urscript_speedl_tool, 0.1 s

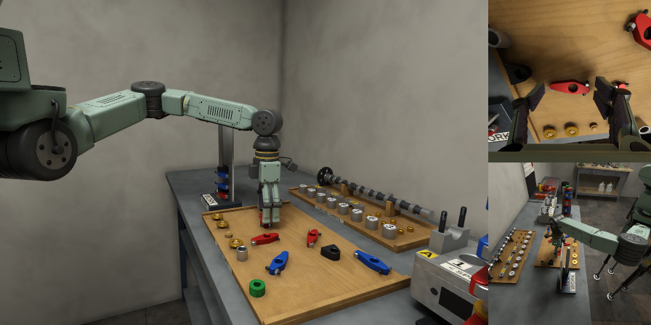R 61 282 678, 0 100 0, 20 0 -98, 85. Base. Camera 327, 0 21 98, 100 0 0

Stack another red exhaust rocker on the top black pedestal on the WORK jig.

speedl(in_tool([0.003, -0.006, 0.010, 0.00, 0.00, 0.00]), a=5)
rq_move(75)
set_base([0.000, 0.000, 0.00])
